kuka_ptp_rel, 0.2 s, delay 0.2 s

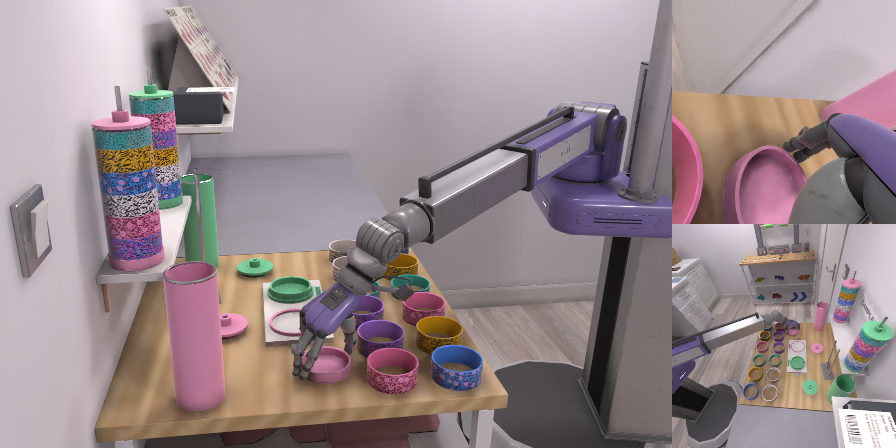R joints -52 83 318 -13 -47 5, 629 696 21, 13 -11 -99, 65 76 0, 93, tips 15 -9 122, 24 103 119, 6 104 123, -8 32 78, -18 32 70. Torso joints 593. Base. Camera 507 1621 611, 10 -93 -34, -99 -11 0

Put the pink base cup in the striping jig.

GRIP(71.0)
SET_thumb({thumb_x 0.1, thumb_y 8.8, thumb_z 1.0})
SET_index({index_x -0.8, index_y 0.0, index_z 0.0})
SET_middle({middle_x 0.0, middle_y -5.8, middle_z 1.0})
SET_ring({ring_x 0.0, ring_y -0.9, ring_z -3.8})
SET_little({little_x 0.6, little_y -0.9, little_z -2.0})
